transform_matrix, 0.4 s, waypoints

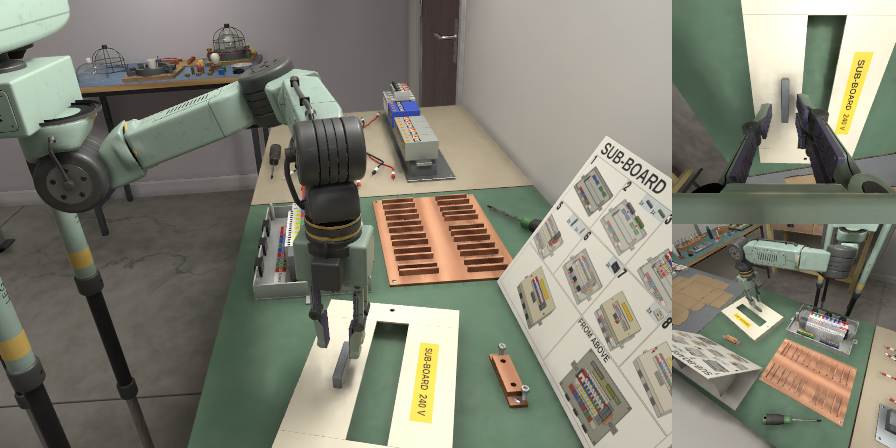R 655 -320 90, -1 1 -100, 97 -25 -2, 31. Base. Camera 664 -850 527, -1 88 -47, 100 -3 -6
matrix: 0.252 0.968 -0.013 0.655 0.968 -0.252 0.012 -0.320 0.009 -0.015 -1.000 0.090; gripper: 0.031
base: 0.000 0.000 0.000

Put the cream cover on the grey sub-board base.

matrix: 0.250 0.968 -0.005 0.656 0.968 -0.250 0.006 -0.319 0.004 -0.006 -1.000 0.053
